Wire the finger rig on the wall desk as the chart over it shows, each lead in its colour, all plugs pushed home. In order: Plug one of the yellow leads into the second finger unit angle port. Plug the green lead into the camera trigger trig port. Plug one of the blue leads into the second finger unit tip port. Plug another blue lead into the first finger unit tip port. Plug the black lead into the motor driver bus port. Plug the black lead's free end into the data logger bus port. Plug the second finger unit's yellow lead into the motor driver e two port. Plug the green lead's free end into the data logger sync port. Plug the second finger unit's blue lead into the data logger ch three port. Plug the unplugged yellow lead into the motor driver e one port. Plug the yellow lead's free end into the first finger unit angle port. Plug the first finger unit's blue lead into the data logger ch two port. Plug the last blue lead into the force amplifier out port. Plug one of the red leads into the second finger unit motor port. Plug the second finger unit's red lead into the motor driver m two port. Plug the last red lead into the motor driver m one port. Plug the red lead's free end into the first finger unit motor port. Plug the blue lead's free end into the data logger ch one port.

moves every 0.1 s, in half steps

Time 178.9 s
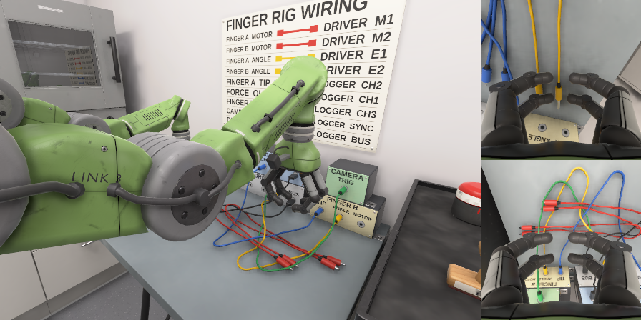C518 R530563363500600501424500565021t519482631i518518631m482518631r482482631e484525306 L455586447506600497412507547021t518518631i518481630m482482631r482518631e411530383

R529558402
R520558433
R510552465
R504530489
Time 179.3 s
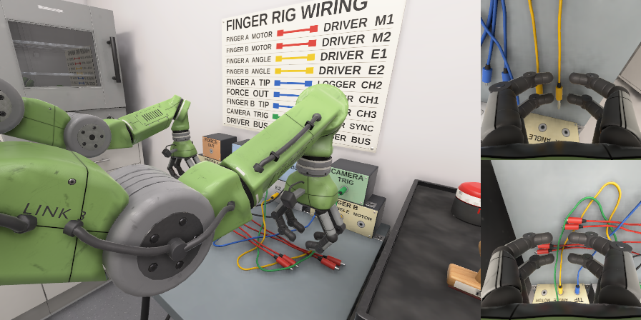C518 R535576349500600500424500565021t519482631i518518631m482518631r482482631e481531298 L455586447506600497412507547021t518518631i518481630m482482631r482518631e411530383

R500510497500500500500
R499500498
hold
hold
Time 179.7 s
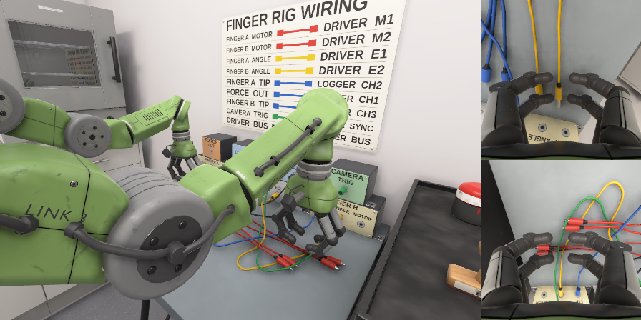C518 R535576349500600500424500565021t519482631i518518631m482518631r482482631e481532297 L455586447506600497412507547021t518518631i518481630m482482631r482518631e411530383

hold
R497498500 L497498500
hold
L497498500
hold
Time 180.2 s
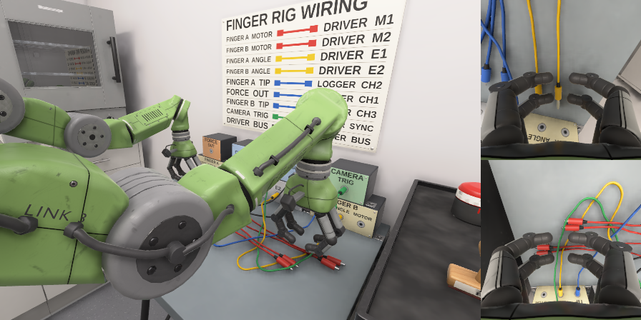C518 R535576349500600500424500565021t519482631i518518631m482518631r482482631e480532297 L454586447506600497412507547021t518518631i518481630m482482631r482518631e411530383

hold
hold
L502504496496500493500
L505510496492500488500
L503520497494500490500
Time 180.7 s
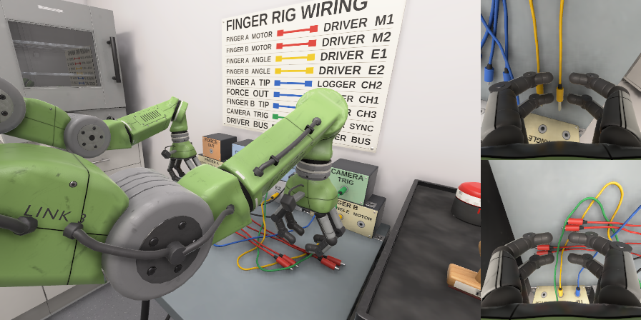C518 R535576349500600500424500565021t519482631i518518631m482518631r482482631e480532297 L455587447511599494413513547021t518518631i518481630m482482631r482518631e410530384

L499528498499500498500
L485524505508500512500
L477512509514500522500
L481502508511500519500
